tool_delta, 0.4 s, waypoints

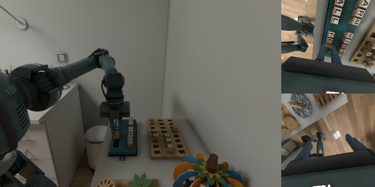R -208 142 -50, 0 100 0, -22 0 -97, 110. L -93 379 550, 0 100 -1, 100 0 3, 19. Base. Camera 432, 0 36 93, 100 -1 0

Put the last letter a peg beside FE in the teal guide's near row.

L500500510499500500491
